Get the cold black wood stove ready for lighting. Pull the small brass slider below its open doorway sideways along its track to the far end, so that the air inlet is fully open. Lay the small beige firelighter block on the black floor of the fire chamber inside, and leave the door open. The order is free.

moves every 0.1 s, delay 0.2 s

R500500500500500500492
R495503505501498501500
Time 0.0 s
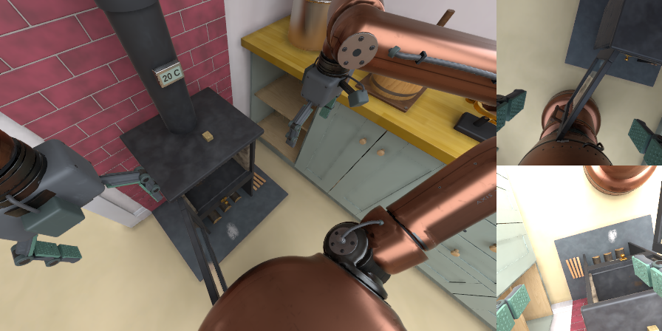C559 R542600336500600500427500432138e620551296 L442586269500600500573500568138e403539194

R488508514503495503480
R479514525506492506500
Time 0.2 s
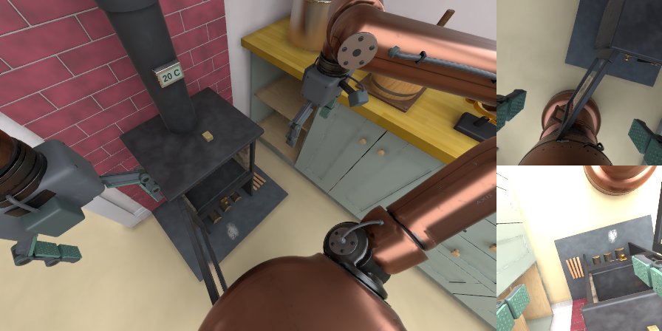C559 R542600336500600500427500432136e620551296 L442586269500600500573500568138e403539194

R470520533508489508478
R462523536509489511500
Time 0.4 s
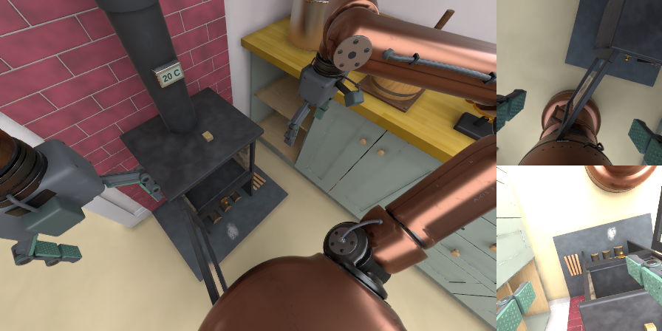C559 R539602339498600502429500429122e619552298 L442586269500600500573500568138e403539194

R456525537510489512478
R451525535510491513500
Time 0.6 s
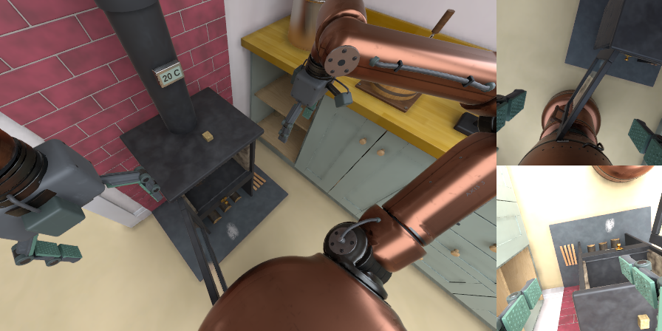C559 R534605346493600507435500424108e619554303 L442586269500600500573500568138e403539194

R448525532510492514479
R449522526510495514500
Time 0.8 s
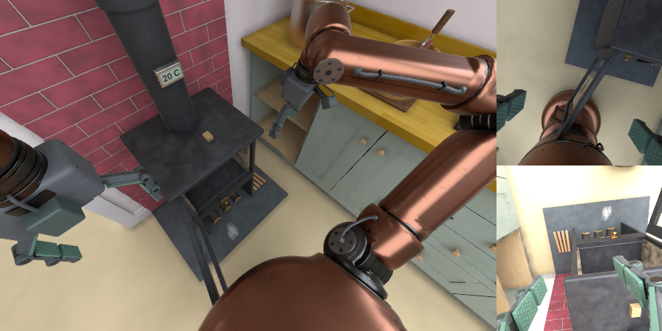C559 R526610352485598511440500420094e618559309 L442586269500600500573500568138e403539194

R454518519509498513500
R458514514508500511500e487561544
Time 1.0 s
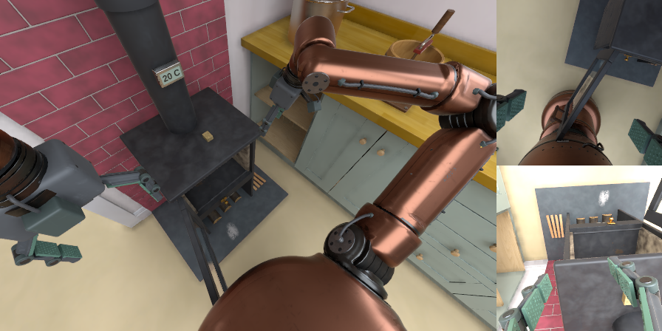C559 R517615358476596516443500418081e616564316 L442586269500600500573500568138e403539194

R454514510508502511489e478573550
R445516509508504513500e465576550 L500500500
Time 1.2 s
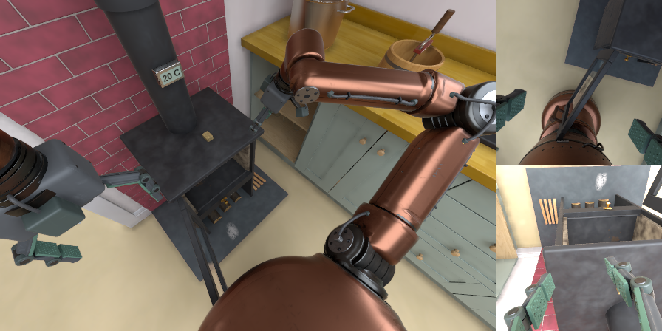C559 R509618362470593521444500417077e614570322 L442586269500600500573500568138e403539194

R438516504510508513500e457562541 Le500500500
R436515498510511513500 L500499498
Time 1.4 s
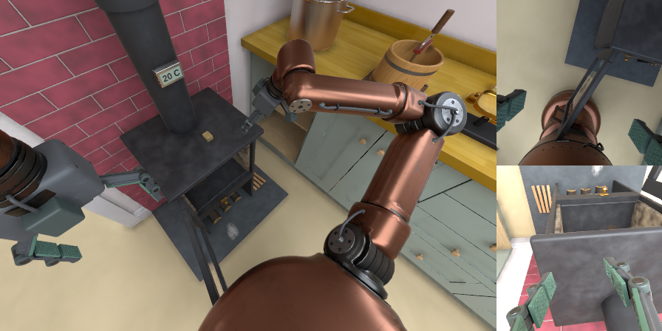C559 R503620363465591524444500417074e611584331 L442586269500600500573500568138e403539194

R439512493510512512500
R446510491509512511500
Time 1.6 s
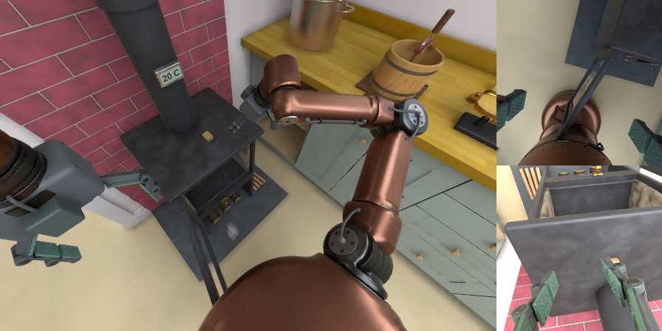C559 R490624365459585532439500421066e604596339 L442586269500600500573500568138e403539194

R457507490508511509500
R468505491506509506500
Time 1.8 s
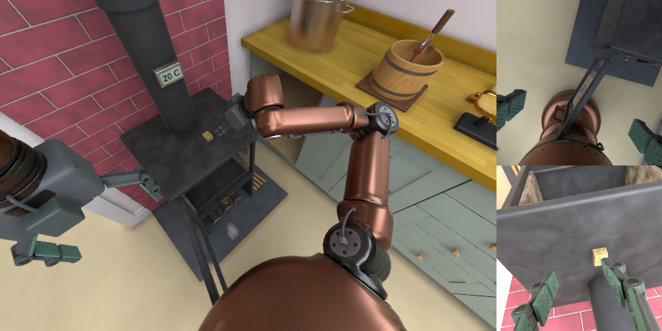C559 R479626363456580540433500426066e593605345 L442586269500600500573500568138e403539194

R479503493504506504500
hold
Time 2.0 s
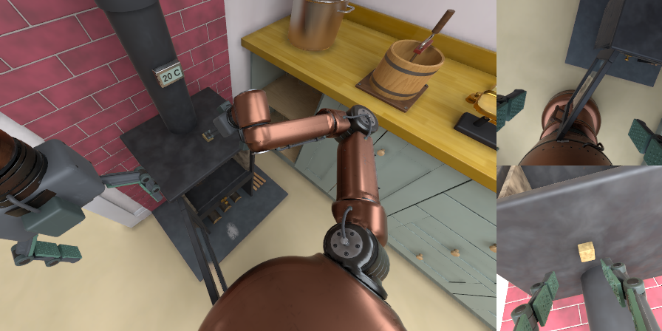C559 R471627362455576547428500431066e584611349 L442586269500600500573500568138e403539194

R497500499
hold
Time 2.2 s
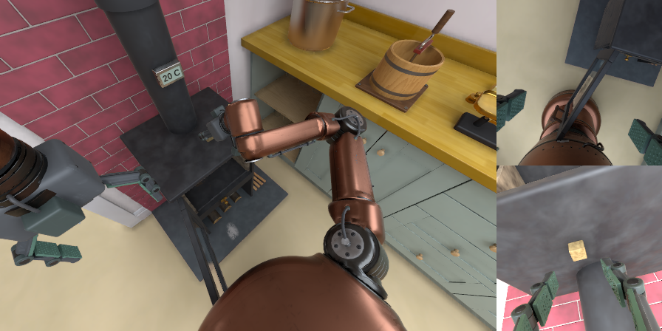C559 R467628361455574551425500433066e577614351 L442586269500600500573500568138e403539194

hold
hold
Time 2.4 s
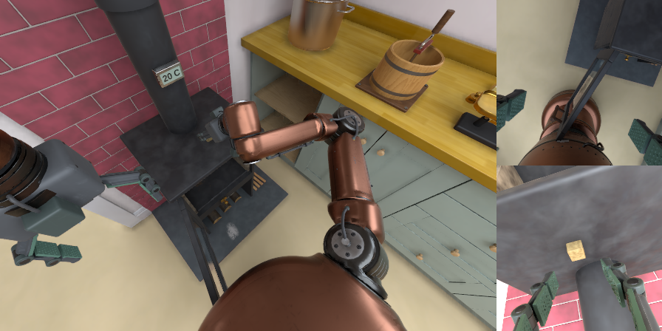C559 R467628361455573551425500434066e576614351 L442586269500600500573500568138e403539194

R498507504
R494514507500500500496
R491522510
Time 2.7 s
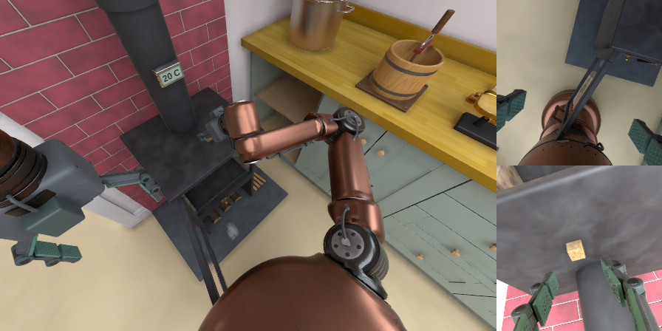C559 R467628361455573551425500434066e576614351 L442586269500600500573500568138e403539194

R490524511500500500490
R491522510
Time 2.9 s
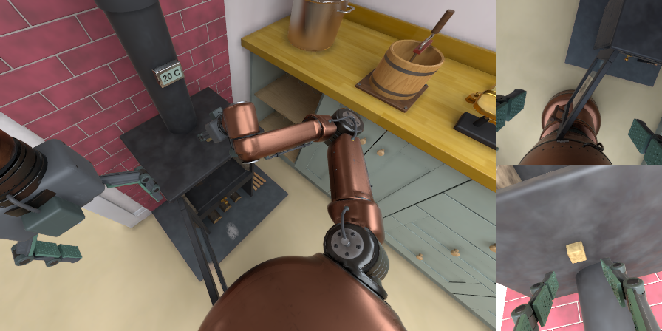C559 R466631362455573551425500434064e576616351 L442586269500600500573500568138e403539194

R493519508500500500495
R495514506
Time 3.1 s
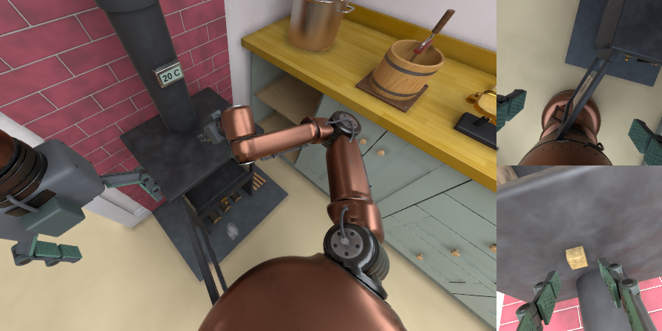C559 R464634364455573551425500434058e575618351 L442586269500600500573500568138e403539194

R496509504500500500469
R498505501
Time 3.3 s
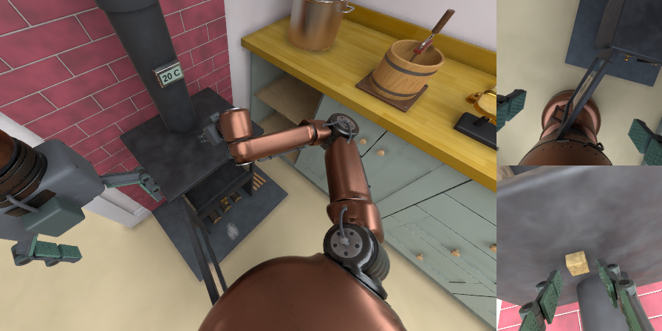C559 R463639366455574551425500434053e574621350 L442586269500600500573500568138e403539194

R500503500
hold
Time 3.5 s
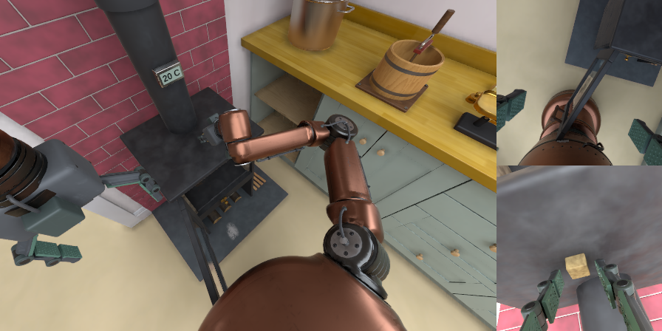C559 R462640367455574551425500434050e574622350 L442586269500600500573500568138e403539194

hold
hold
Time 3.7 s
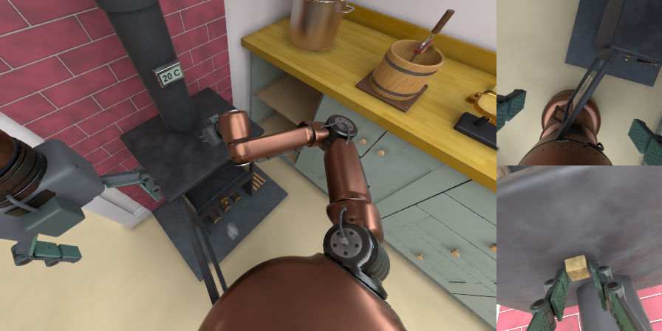C559 R462641367455574551425500434034e574622350 L442586269500600500573500568138e403539194

R503488497
R507477493498499499493
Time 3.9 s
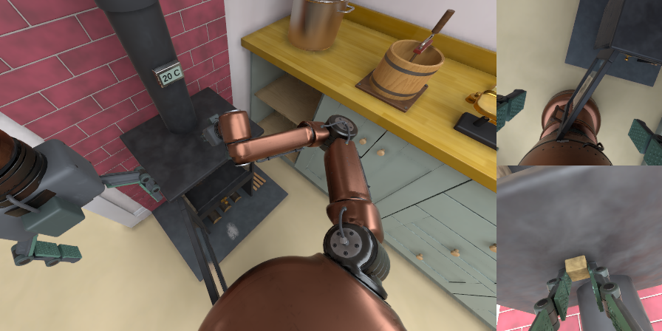C559 R462641367455574551425500434027e574622350 L442586269500600500573500568138e403539194

R518468486496499496504
R530468480493499493500
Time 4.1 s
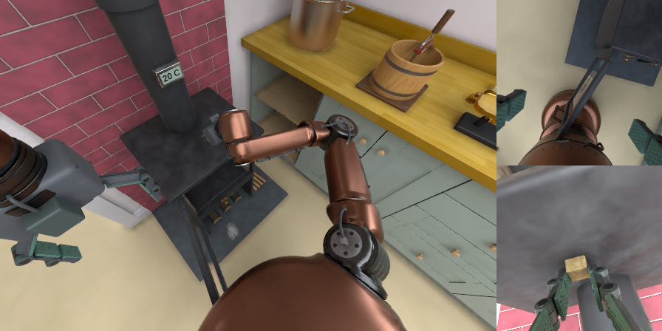C559 R463639366455574551425500434027e574622350 L442586269500600500573500568138e403539194

R543478475490500491500
R551490471488500489500e530468493
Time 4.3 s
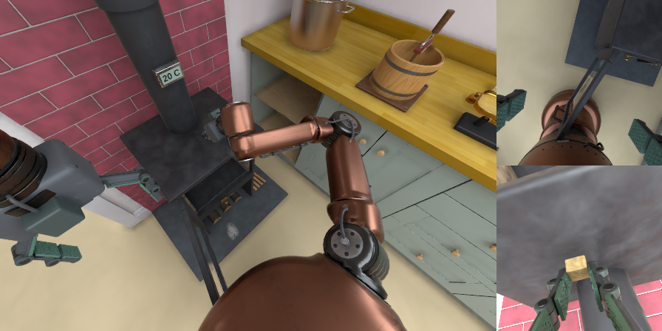C559 R466633364457576548426500433027e575618351 L442586269500600500573500568138e403539194

R555500469487500488500
R556507470486499487500
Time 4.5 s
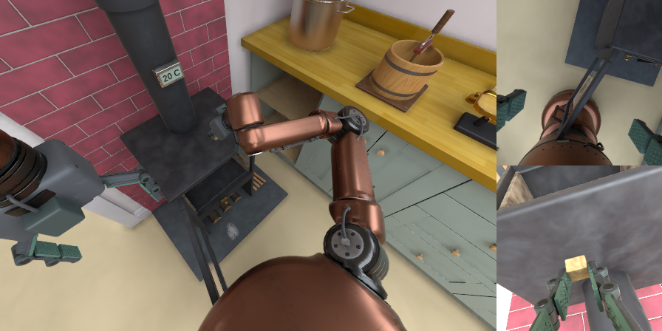C559 R474630359461581543426500433027e578613350 L442586269500600500573500568138e403539194

R555517474485499486500
R552528480485499485500
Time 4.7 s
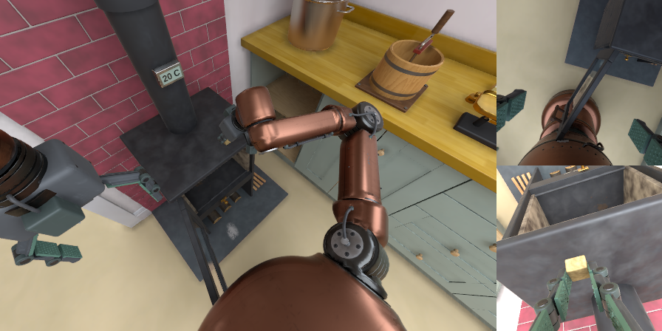C559 R483630354466587537426500433027e585607349 L442586269500600500573500568138e403540194

R544541489485500486500
R535550497486500487500
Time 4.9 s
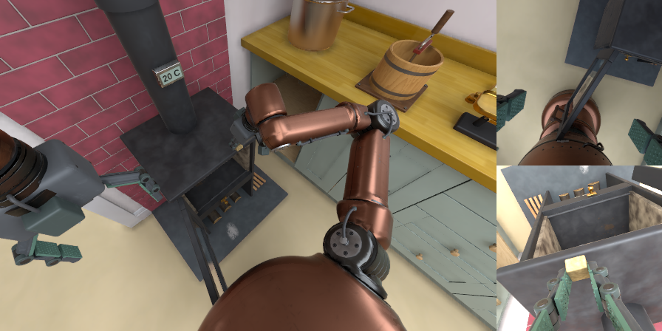C559 R493633349473592529427500432027e592603346 L442586269500600500573500568138e403540194

R524557504488500489500
R516560507491499491500
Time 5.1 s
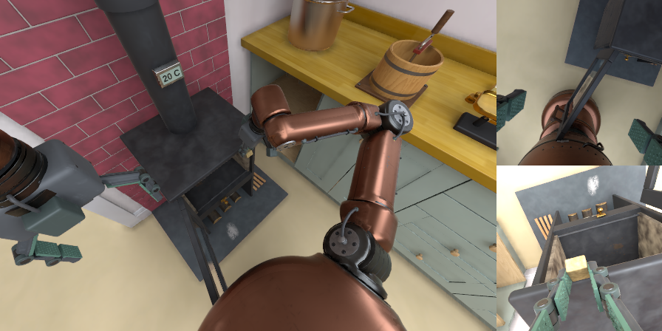C559 R501641347481596520427500432027e598600343 L442586269500600500573500568138e403540194

R509561506494500493500
R505562503496500496500
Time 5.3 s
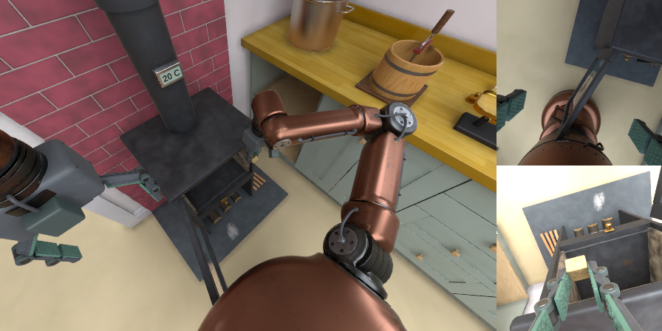C559 R505651348488599512427500432027e601601341 L442586269500600500573500568138e403540194

R500562499499500499500
R497562495502500502500
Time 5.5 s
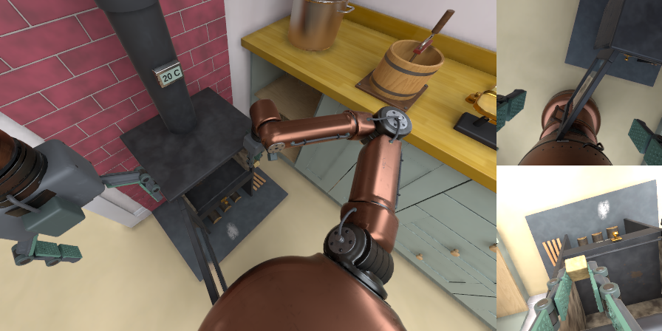C559 R507663349492599508427500432027e601606342 L442586269500600500573500568138e403540194

R492561490506500505500
R488559486508500507500
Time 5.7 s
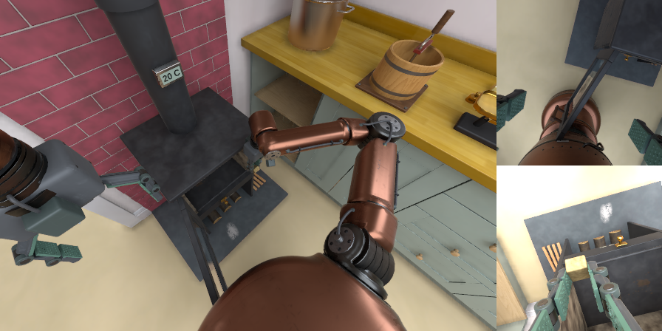C559 R506674349493599507427500432027e601612342 L442586269500600500573500568138e403539194

R484558482510499509500
R482555480510499510500
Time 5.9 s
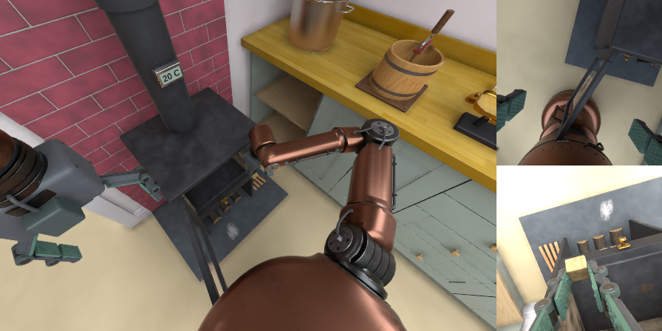C559 R506683348491599509427500432027e601618342 L442586269500600500573500568138e403539194

R483550481510500510500
R485542484509500509500
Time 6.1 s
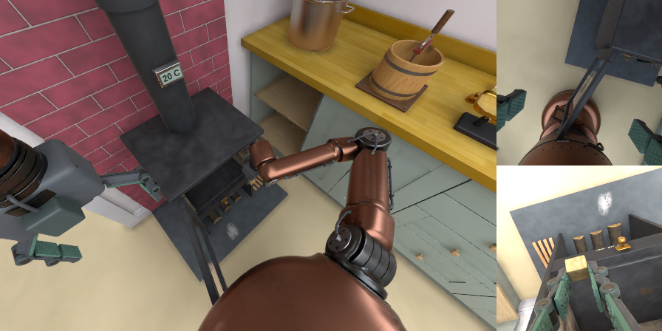C559 R502696344485598516427501431027e601626340 L442586269500600500573500568138e403539194

R489533487507500508500
R492523490506500506500
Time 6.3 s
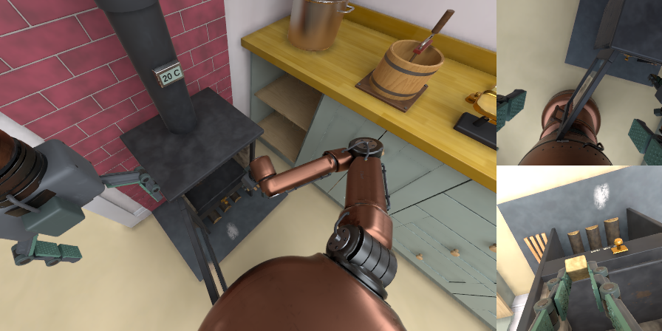C559 R499705341480595522427500431027e601636338 L442586269500600500573500568138e403539194

R495513494
hold
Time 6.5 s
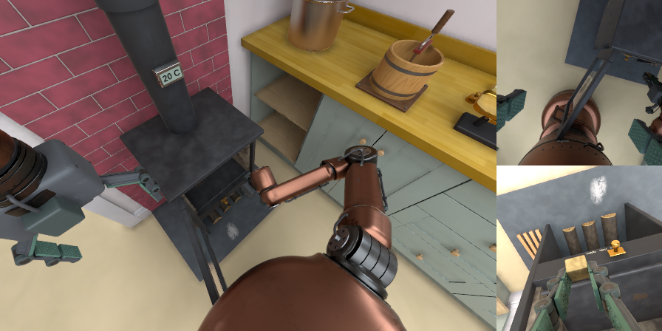C559 R497711339476593526427500431027e601644335 L442586269500600500573500568138e403539194

hold
hold
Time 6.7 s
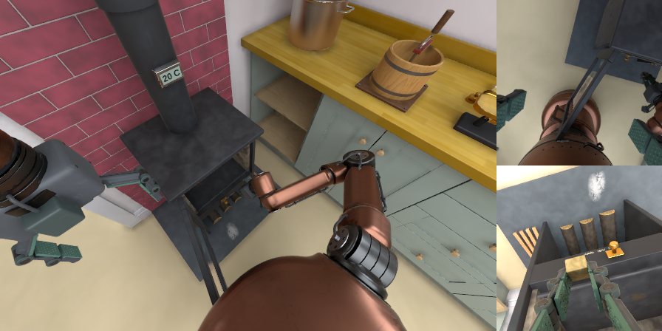C559 R497713338474592528427500431027e602648334 L442586269500600500573500568138e403539194

R490500506502500502500
R478502513504500504500
R465503520506500506500
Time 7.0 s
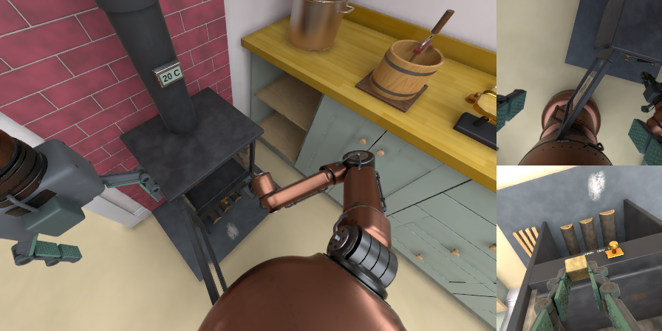C559 R496714338474592528427500431027e601648333 L442586269500600500573500568138e403539194

R457503525508500508500e474521501
R452503529509500509500
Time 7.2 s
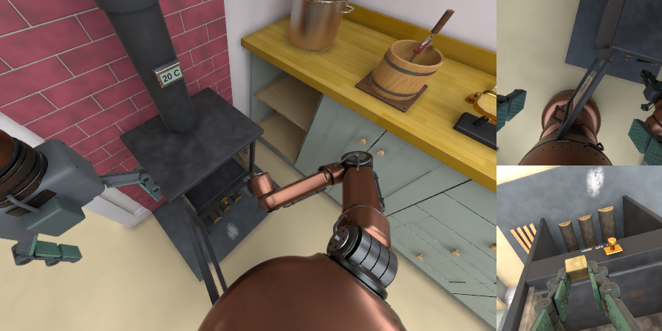C559 R493714340472591530427500431027e600650334 L442586269500600500573500568138e403539194

R449505531510499510500
R449511531510499510500
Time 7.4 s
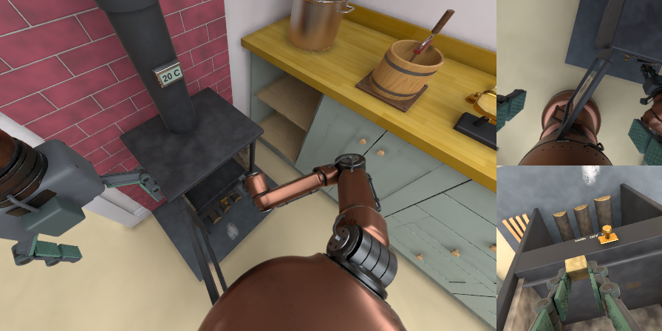C559 R488714343470589533427500432027e595654334 L442586269500600500573500568138e403539194

R453519529510500510500
R463526523509500508500e477527489
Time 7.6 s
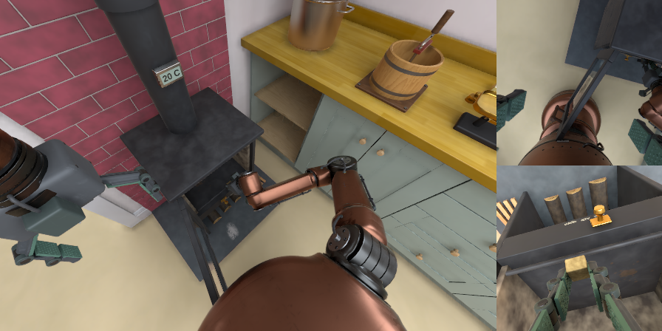C559 R479715349465586538427500432027e589658334 L442586269500600500573500568138e403539194

R474532516507500506500
R485531510505500505500
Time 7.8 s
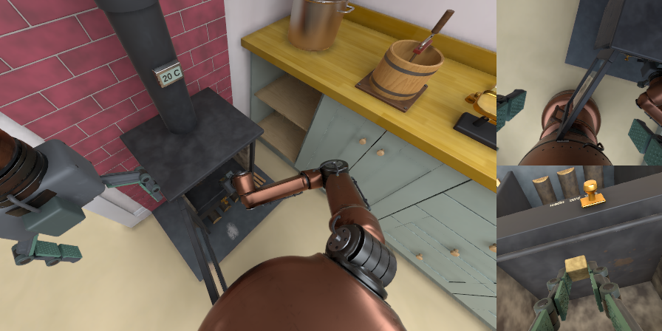C559 R468718356459580543427500431027e584664332 L442586269500600500573500568138e403539194

R492527506
R496519504502500502500
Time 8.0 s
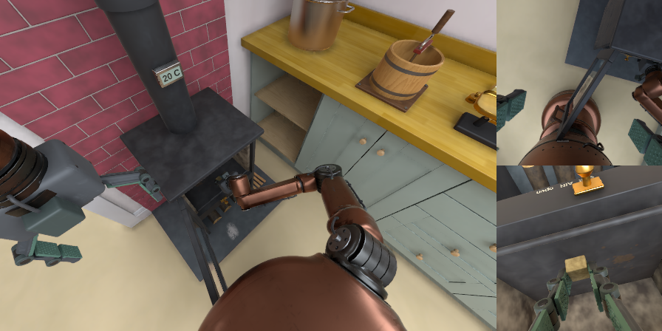C559 R462724359456576547427501431027e580668330 L442586269500600500573500568138e403539194

R498513502
hold
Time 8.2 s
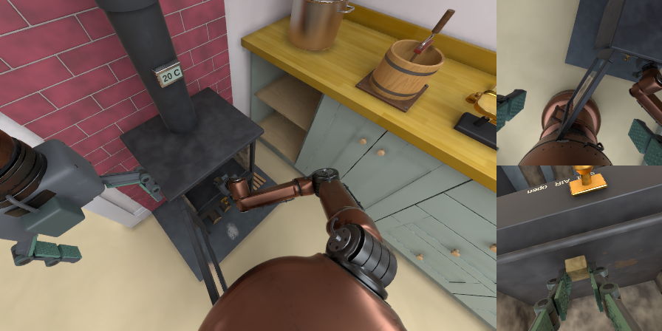C559 R461728360454575549427500431027e579671328 L442586269500600500573500568138e403539194

R500503500500500501500
R501501500
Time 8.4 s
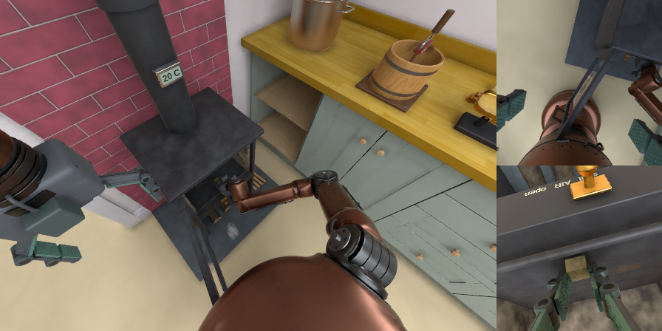C559 R460732361454574549427500431027e578673327 L442586269500600500573500568138e403539194

hold
hold
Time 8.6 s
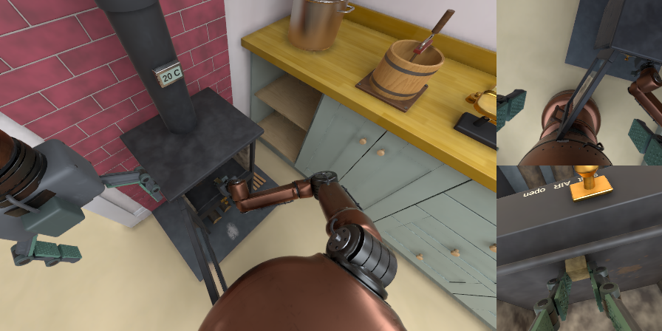C559 R460732361453573550427500431027e578673326 L442586269500600500573500568138e403539194

R501500500500500500527
hold
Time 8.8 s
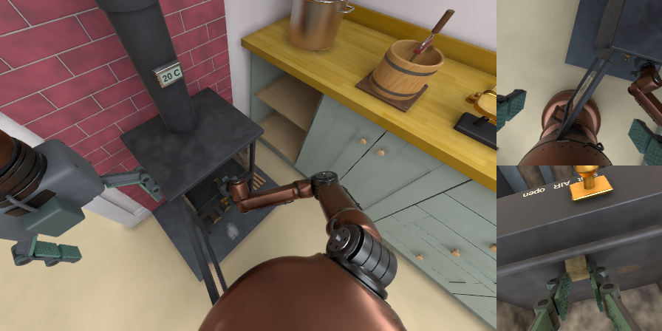C559 R460732361453573550427500431027e579673326 L442586269500600500573500568138e403539194

R500499500
R500495500
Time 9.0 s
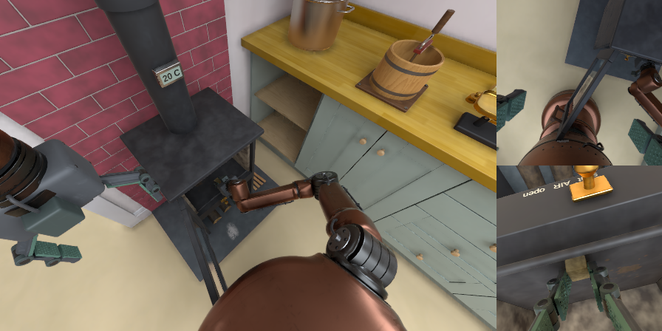C559 R460732361453573550427500431027e579673326 L442586269500600500573500568138e403539194

R504486496
R509476490e510489507
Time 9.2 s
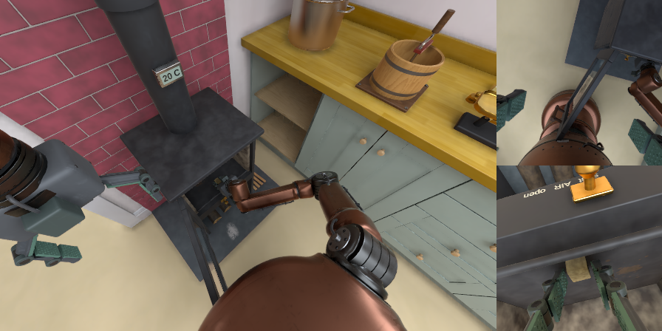C559 R460733361453573549427500431039e579673326 L442586269500600500573500568138e403539194

R516467480
R521464470
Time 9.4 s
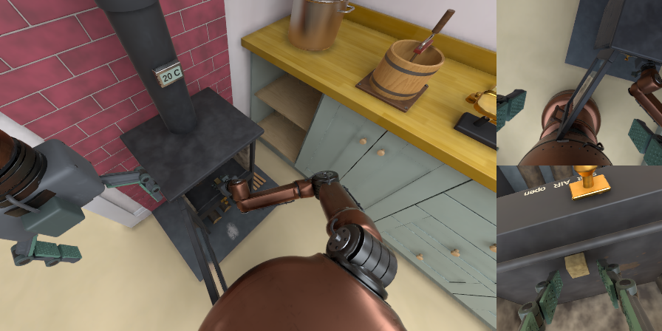C559 R461730360453573550427500431054e579673326 L442586269500600500573500568138e403539194

R526472458
R529485449e522504488
